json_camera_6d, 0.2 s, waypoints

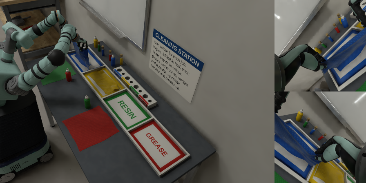R -400 -306 1611, -13 71 69, 82 -32 48, 2, tips 9 29 105, 18 37 104, 3 49 105. L -494 -417 1696, -10 74 66, -82 32 -48, 0, tips 13 -26 105, 18 -39 105, 3 -38 106. Base. Camera 1066, 7 -73 -68
{"right": {"position": [-0.400, -0.306, 1.611], "rotation": [-0.560, -0.628, 0.540, 0.818, -0.316, 0.480], "gripper": 0.002, "thumb": [0.009, 0.029, 0.105], "index": [0.018, 0.037, 0.104], "middle": [0.003, 0.049, 0.105]}, "left": {"position": [-0.494, -0.417, 1.696], "rotation": [0.564, 0.589, -0.579, -0.820, 0.316, -0.478], "gripper": 0.000, "thumb": [0.013, -0.026, 0.105], "index": [0.018, -0.039, 0.105], "middle": [0.003, -0.038, 0.106]}, "base": [0.000, 0.000, 0.000]}

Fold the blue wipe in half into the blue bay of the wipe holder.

{"right": {"position": [-0.399, -0.306, 1.611], "rotation": [-0.560, -0.628, 0.540, 0.818, -0.316, 0.480], "gripper": 0.000, "thumb": [0.013, 0.033, 0.104], "index": [0.018, 0.036, 0.103], "middle": [0.003, 0.049, 0.105]}, "left": {"position": [-0.492, -0.417, 1.697], "rotation": [0.564, 0.590, -0.577, -0.819, 0.310, -0.484], "gripper": 0.000, "thumb": [0.012, -0.031, 0.104], "index": [0.018, -0.037, 0.104], "middle": [0.003, -0.037, 0.105]}, "base": [0.000, 0.000, 0.000]}
